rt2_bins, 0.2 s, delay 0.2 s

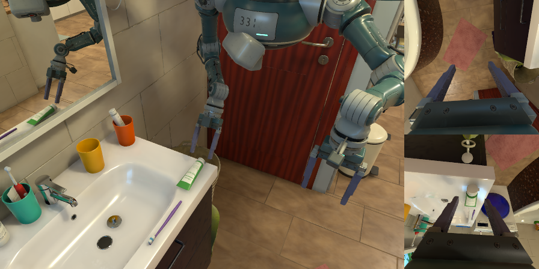R 237 -115 59, 57 0 -82, 0 100 0, 62. L 389 300 239, 6 -4 -100, -6 -100 3, 80. Camera 922 266 778, -68 -37 -63, -48 88 -1

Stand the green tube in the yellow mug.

0 133 128 114 128 128 130 72 128 128 128 128 128 128 0
